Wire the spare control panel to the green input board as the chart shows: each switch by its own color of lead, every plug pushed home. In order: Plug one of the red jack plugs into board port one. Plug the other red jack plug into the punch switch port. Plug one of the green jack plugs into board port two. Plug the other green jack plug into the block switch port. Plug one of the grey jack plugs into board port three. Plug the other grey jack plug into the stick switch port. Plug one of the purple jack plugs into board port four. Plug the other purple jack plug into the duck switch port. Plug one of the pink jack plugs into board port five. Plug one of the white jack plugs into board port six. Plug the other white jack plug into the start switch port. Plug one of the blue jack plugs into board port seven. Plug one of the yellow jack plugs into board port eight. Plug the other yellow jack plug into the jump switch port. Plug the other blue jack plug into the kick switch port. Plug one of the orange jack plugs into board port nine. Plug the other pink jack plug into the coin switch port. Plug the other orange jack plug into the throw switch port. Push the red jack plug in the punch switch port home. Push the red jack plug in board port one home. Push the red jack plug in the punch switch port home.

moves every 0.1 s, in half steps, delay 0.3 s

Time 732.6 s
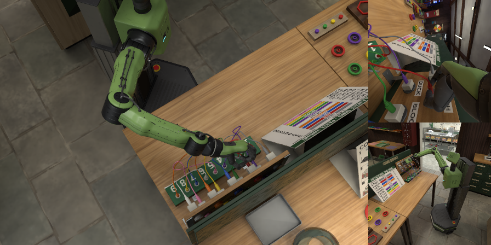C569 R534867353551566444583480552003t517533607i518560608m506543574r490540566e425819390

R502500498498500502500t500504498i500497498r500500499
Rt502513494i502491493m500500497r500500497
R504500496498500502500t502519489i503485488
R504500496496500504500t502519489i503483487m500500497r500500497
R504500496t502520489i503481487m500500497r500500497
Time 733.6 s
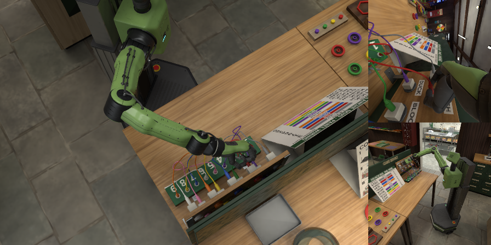C569 R535868352549566443584484553000t519534606i519555607m506543569r490540560e428817391

R503498490500502500500
hold
Rm500501498r500501499
R501498490
R498498494502500496500
R496498498504500494500
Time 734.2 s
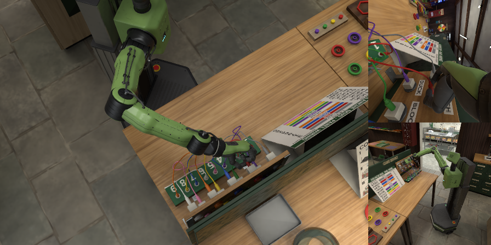C569 R535868352548566443584485553000t519535605i519555607m506544564r490542557e429816391

R494498502505502492500
R494498504505502492500
R496498506i504481486r499501499
R496496506502500496500
hold
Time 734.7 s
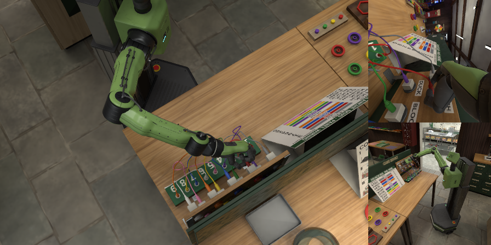C569 R534868352551566444583479552000t517535606i519556608m506545563r490542556e425819390

R499496508
hold
hold
hold
R500494504498500502500t502509495i502490493
R502492500496500504500t500499500i500499500
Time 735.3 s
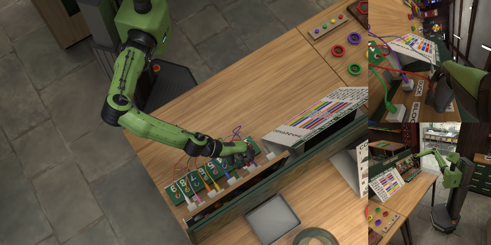C569 R534868353552565445583477551000t516536606i519555608m506545563r489543555e424820389

Rt500498500i500501500
R500492500500500500500t500497501i500502500
R496480506504496496500t499497499i500503499
R489464515507490492500t500495499i500507499m500499503r500499502
R482450533513478489500t501497500i499506500m500499506r500499505
R473442548517470491500t501500501i499504500m500500506r500499506e460516499
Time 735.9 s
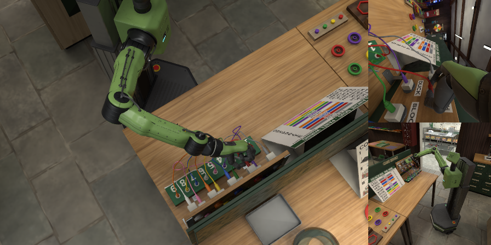C569 R534867353551566445583479552004t516532607i519558609m506545563r489543555e424819390

R464444560520462497500m500500506r501499505
R458450565520460501500m500500505r501499505
R469474544512472501500m500500504r500498504
Rr500499503
hold
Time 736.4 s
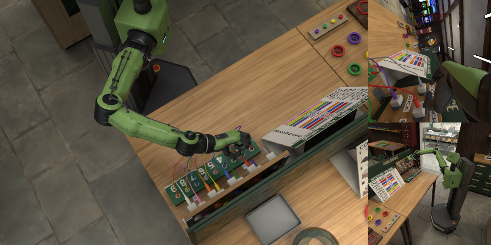C569 R529853365567568469566466567009t517530607i518564608m506544571r490542562e415822390

Rt501500500m500500501
hold
hold
B499500503
B496500511
B491500523
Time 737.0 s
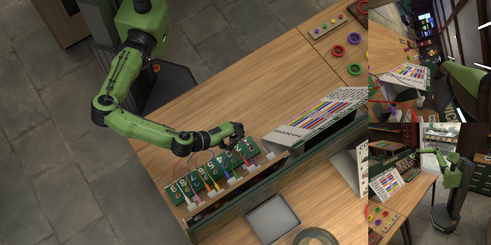C569 R526851369569569477560463571009t518530607i518564608m506543574r490540566e414823390

R500498504 B485500535
B481499546
R498498504 B477499555
B474499563
R500500502 B471498569
